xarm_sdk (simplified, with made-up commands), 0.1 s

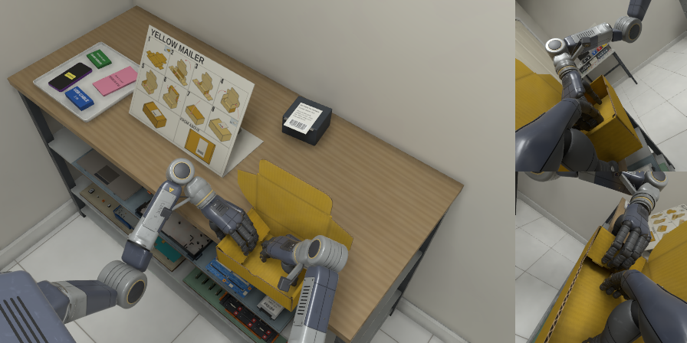R 585 -18 887, 1 2 -100, 9 100 2, 83, tips 15 -2 125, 21 96 125, 4 96 125, -12 96 122, -27 97 106. L 558 106 905, 2 -36 -93, -6 93 -36, 63, tips 15 -8 124, 21 -86 125, 4 -86 126, -13 -88 122, -27 -89 109. Base. Camera 96 -355 2011, 48 40 -78, 64 -77 0
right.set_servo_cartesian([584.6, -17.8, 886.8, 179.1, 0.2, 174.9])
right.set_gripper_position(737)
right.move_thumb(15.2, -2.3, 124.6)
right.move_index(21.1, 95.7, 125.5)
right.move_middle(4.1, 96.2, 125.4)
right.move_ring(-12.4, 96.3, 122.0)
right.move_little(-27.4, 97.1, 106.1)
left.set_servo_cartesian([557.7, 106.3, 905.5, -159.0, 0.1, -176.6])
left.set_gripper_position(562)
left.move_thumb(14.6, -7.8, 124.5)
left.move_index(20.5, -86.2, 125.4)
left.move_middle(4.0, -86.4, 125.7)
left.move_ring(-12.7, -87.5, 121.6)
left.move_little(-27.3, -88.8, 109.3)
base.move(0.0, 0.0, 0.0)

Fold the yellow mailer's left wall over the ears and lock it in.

right.set_servo_cartesian([583.8, -19.2, 872.8, 180.0, -0.6, 174.6])
right.set_gripper_position(605)
right.move_thumb(17.0, 2.0, 125.2)
right.move_index(21.1, 96.6, 125.7)
right.move_middle(2.2, 97.2, 126.5)
right.move_ring(-12.3, 96.5, 122.0)
right.move_little(-27.4, 97.1, 106.3)
left.set_servo_cartesian([559.4, 108.4, 899.4, -164.0, 0.1, -176.6])
left.set_gripper_position(558)
left.move_thumb(14.9, -7.2, 124.5)
left.move_index(20.3, -85.4, 125.4)
left.move_middle(4.1, -86.0, 126.1)
left.move_ring(-12.7, -86.6, 121.6)
left.move_little(-27.4, -89.6, 109.2)
base.move(0.1, 0.0, 0.0)
